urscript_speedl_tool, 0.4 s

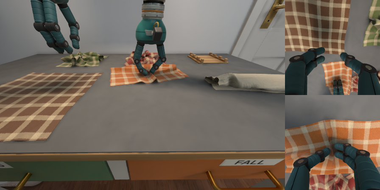R 21 136 346, -4 100 0, -98 -4 -18, 9, tips 0 -13 142, 12 13 145, -12 12 144. L -198 46 304, 0 100 1, 0 -1 100, 36, tips 0 27 146, 12 -26 147, -12 -26 147. Base. Head 0 35. Camera 329, 0 57 82, 100 0 0

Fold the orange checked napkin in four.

speedl(in_tool([0.000, 0.000, 0.000, 0.00, 0.00, 0.00]), a=5) # right
rq_move(214) # right
set_thumb([0.000, -0.016, 0.006]) # right
set_index([0.000, 0.016, 0.005]) # right
set_middle([0.000, 0.018, 0.006]) # right
speedl(in_tool([0.000, 0.000, 0.000, 0.00, 0.00, 0.00]), a=5) # left
rq_move(182) # left
set_thumb([0.000, 0.000, 0.000]) # left
set_index([0.000, 0.000, 0.000]) # left
set_middle([0.000, 0.000, 0.000]) # left
set_base([0.000, 0.000, 0.000])
set_head([0.00, 0.00])
